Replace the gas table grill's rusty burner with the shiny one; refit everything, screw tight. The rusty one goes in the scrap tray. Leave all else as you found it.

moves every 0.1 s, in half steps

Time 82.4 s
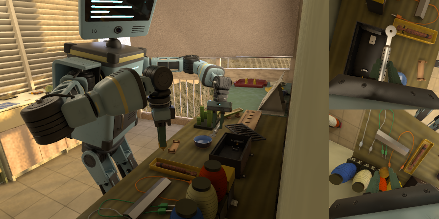C519 R491583409499600500485500599026e424544375 L557611490484595473412499548021e536541577

L581512456499506498500
L567538464501506497500
L550568474501504497500
L529582487
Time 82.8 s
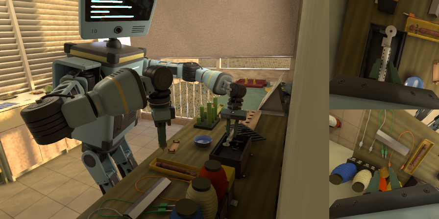C519 R491583409499600500485500599026e424544375 L570621483483595474414499551021e533549558

L512580496
L503564501
L501544502
L501522502
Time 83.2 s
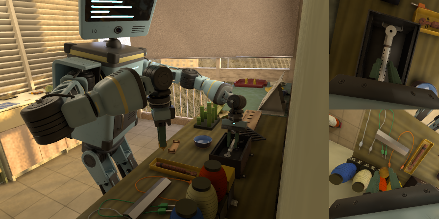C519 R491583409500600500485500599026e424544375 L571633483484595474414500551021e530558552

hold
hold
L498510501500502500500
L497520504500504500500
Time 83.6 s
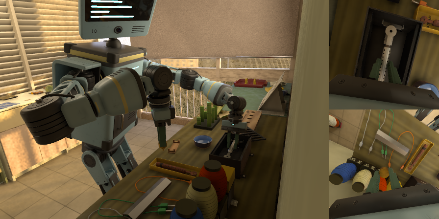C519 R491583409500600500485500599026e424544375 L571634483484595474414500551021e529559551

L497528504
L501530502
L500526500
L500520500
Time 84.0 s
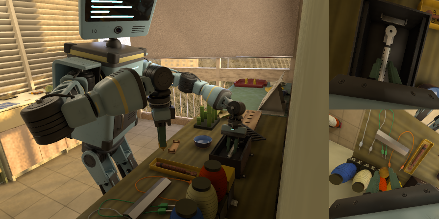C519 R491583409499600500485500599026e424544375 L570641483484595474415500552021e527563549

L500514500
L498512501
L500508500
hold
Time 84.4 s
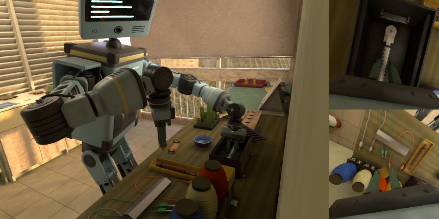C519 R491583409500600500485500599026e424544375 L571643483484595474415500552021e526564547

hold
hold
L501498502
L503498505
L505500509
